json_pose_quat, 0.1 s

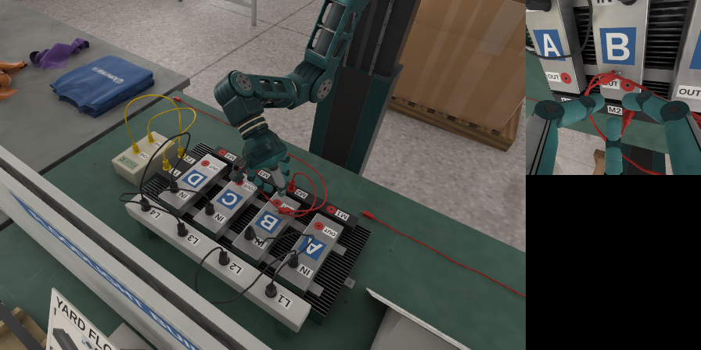R 459 37 178, -12 31 -94, -54 -82 -20, 25, tips 0 -20 153, 18 10 153, -18 11 153. Base. Camera 902 279 769, -57 -36 -74, -56 83 3
{"arm": {"position": [0.459, 0.037, 0.178], "rotation": [0.133, -0.948, 0.271, 0.099], "gripper": 0.025, "thumb": [0.000, -0.020, 0.153], "index": [0.018, 0.010, 0.153], "middle": [-0.018, 0.011, 0.153]}, "base": [0.000, 0.000, 0.000]}

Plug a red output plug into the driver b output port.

{"arm": {"position": [0.458, 0.039, 0.181], "rotation": [0.056, -0.962, 0.268, 0.025], "gripper": 0.013, "thumb": [0.000, -0.015, 0.153], "index": [0.013, 0.007, 0.153], "middle": [-0.013, 0.008, 0.153]}}
